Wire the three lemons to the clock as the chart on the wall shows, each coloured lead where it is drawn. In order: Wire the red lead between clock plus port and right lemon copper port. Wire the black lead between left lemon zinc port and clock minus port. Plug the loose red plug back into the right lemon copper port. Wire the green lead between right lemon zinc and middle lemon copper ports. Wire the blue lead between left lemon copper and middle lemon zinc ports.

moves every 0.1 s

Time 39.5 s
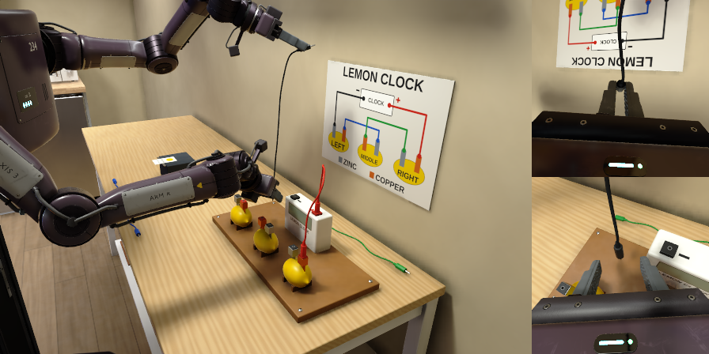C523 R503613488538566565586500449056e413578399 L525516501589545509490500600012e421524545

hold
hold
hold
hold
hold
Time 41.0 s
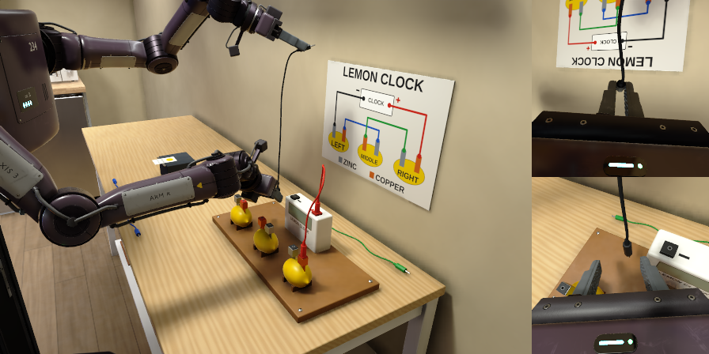C523 R503613488538566565586500449056e413578399 L525516501589545509490500600012e421524545

hold
hold
hold
hold
hold
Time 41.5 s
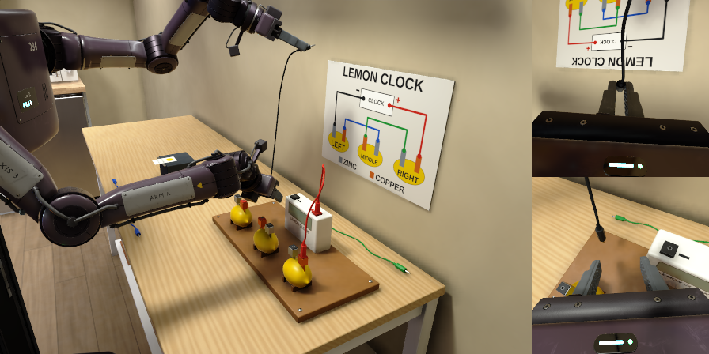C523 R503613488538566565586500449056e413578399 L525516501589545509490500600012e421524545

hold
hold
hold
hold
hold
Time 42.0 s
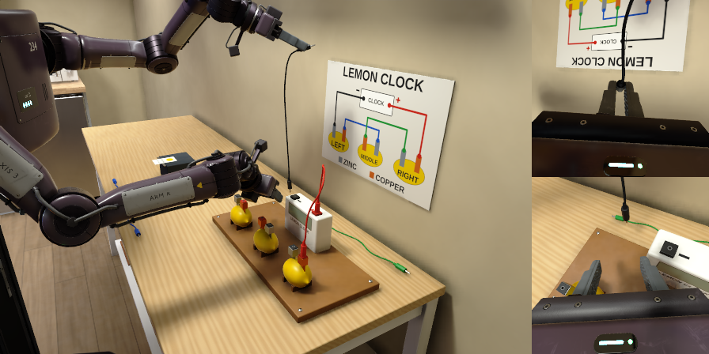C523 R503613488538566565586500449056e413578399 L525516501589545509490500600012e421524545

hold
hold
hold
hold
hold
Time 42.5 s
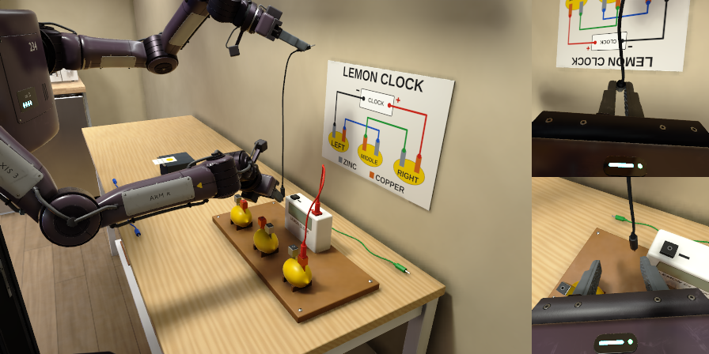C523 R503613488538566565586500449056e413578399 L525516501589545509490500600012e421524545

hold
hold
hold
hold
hold
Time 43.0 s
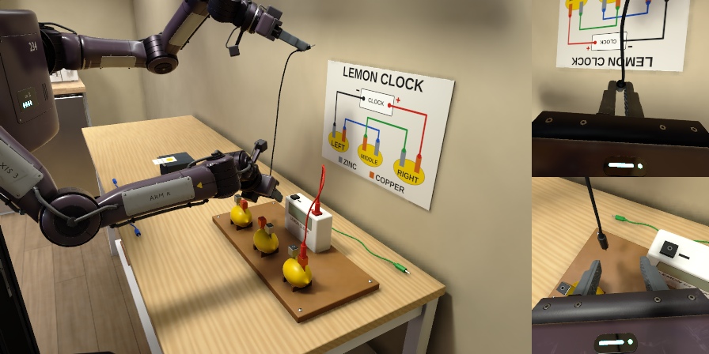C523 R503613488538566565586500449056e413578399 L525516501589545509490500600012e421524545

hold
hold
hold
hold
hold
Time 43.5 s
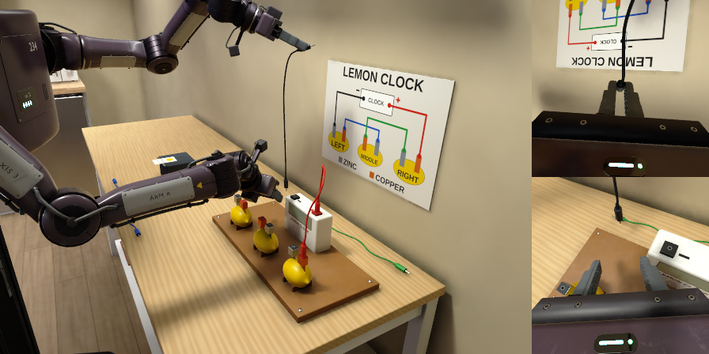C523 R503613488538566565586500449056e413578399 L525516501589545509490500600012e421524545

hold
hold
hold
hold
hold
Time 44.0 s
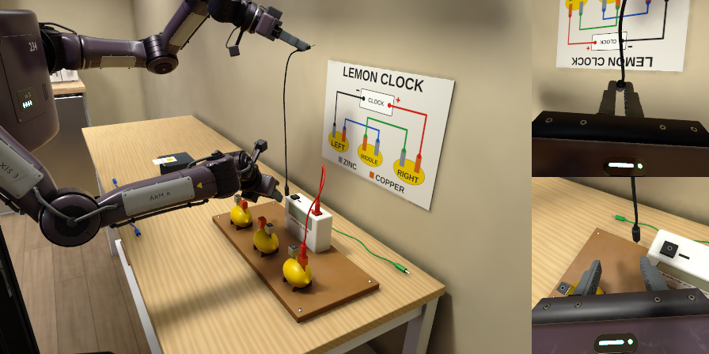C523 R503613488538566565586500449056e413578399 L525516501589545509490500600012e421524545

hold
hold
hold
hold
hold
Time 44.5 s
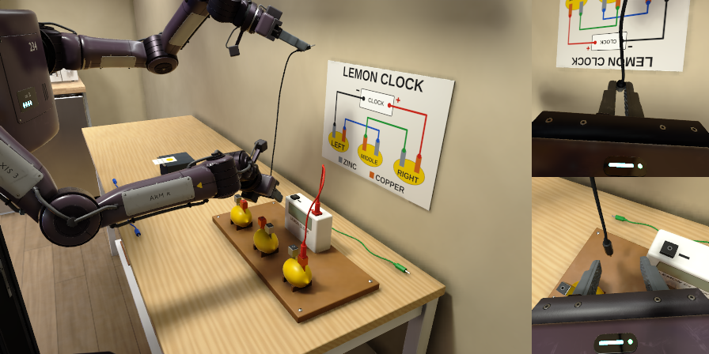C523 R503613488538566565586500449056e413578399 L525516501589545509490500600012e421524545

hold
hold
hold
hold
hold
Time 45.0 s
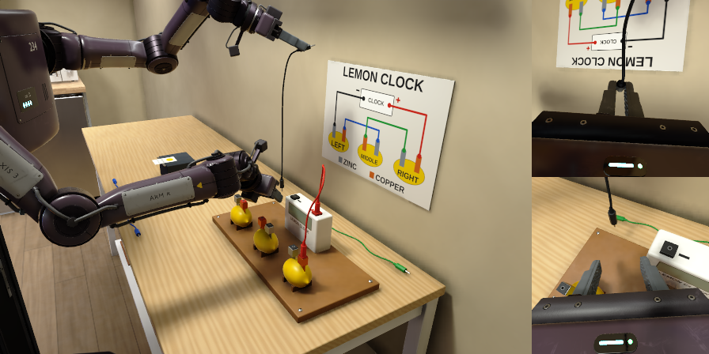C523 R503613488538566565586500449056e413578399 L525516501589545509490500600012e421524545

hold
hold
hold
hold
hold
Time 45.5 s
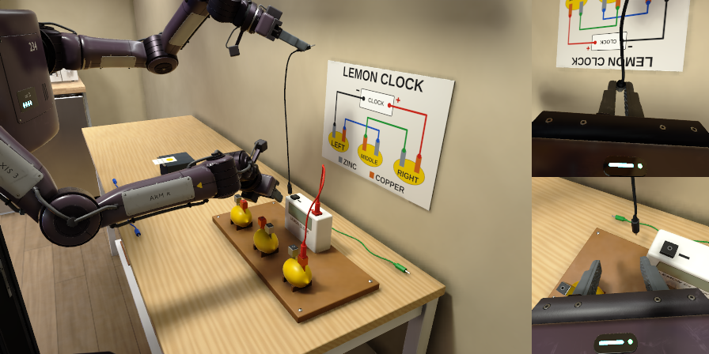C523 R503613488538566565586500449056e413578399 L525516501589545509490500600012e421524545

hold
hold
hold
hold
hold
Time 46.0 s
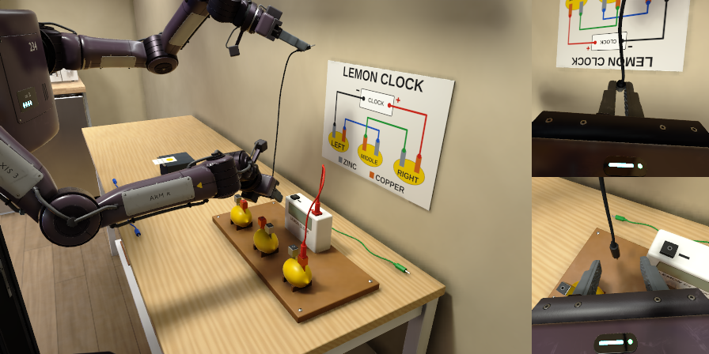C523 R503613488538566565586500449056e413578399 L525516501589545509490500600012e421524545

hold
hold
hold
hold
hold
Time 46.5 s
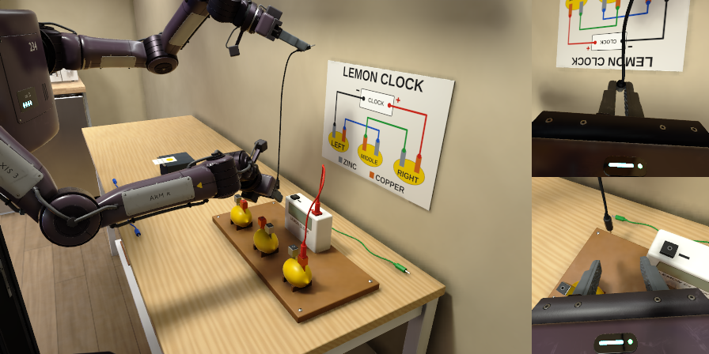C523 R503613488538566565586500449056e413578399 L525516501589545509490500600012e421524545

hold
hold
hold
hold
hold
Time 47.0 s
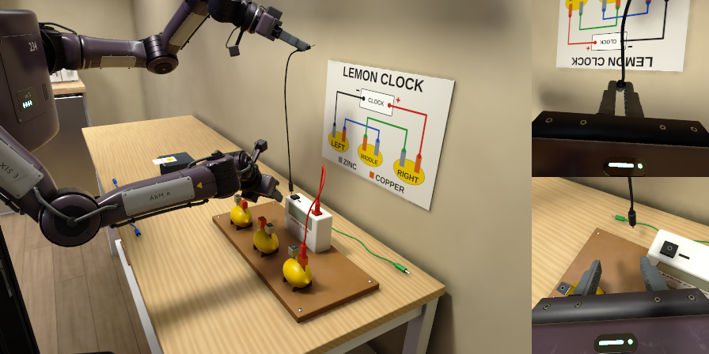C523 R503613488538566565586500449056e413578399 L525516501589545509490500600012e421524545

hold
hold
hold
hold
hold
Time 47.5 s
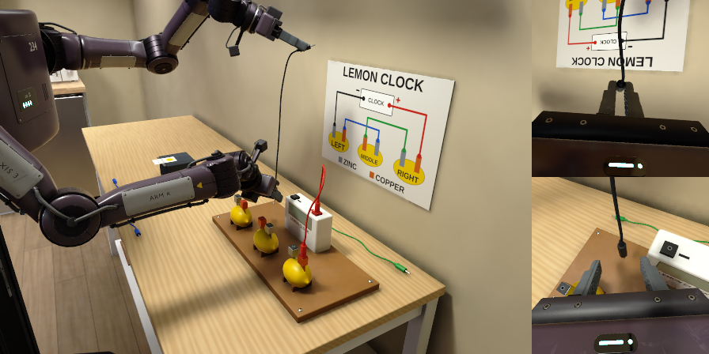C523 R503613488538566565586500449056e413578399 L525516501589545509490500600012e421524545

hold
hold
hold
hold
hold
